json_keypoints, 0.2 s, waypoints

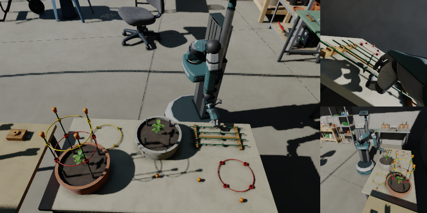R 51 558 661, -14 42 -90, 21 90 38, 9, tips 18 30 106, 18 64 108, 6 43 74. Base. Camera 664 1487 1911, -15 -69 -71, -98 20 2
{"arm": {"points": [66.9, 508.1, 769.4, 47.6, 545.1, 656.0, 53.7, 570.8, 666.9], "thumb": [17.8, 30.0, 106.5], "index": [17.9, 63.7, 107.6], "middle": [6.3, 43.5, 74.2]}, "base": [0.0, 0.0, 0.000]}

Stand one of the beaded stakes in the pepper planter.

{"arm": {"points": [65.8, 511.8, 761.2, 46.4, 548.6, 647.7, 52.4, 574.5, 658.7], "thumb": [17.8, 29.9, 106.5], "index": [17.8, 63.7, 107.5], "middle": [6.2, 43.6, 72.7]}, "base": [-0.4, 0.0, 0.001]}
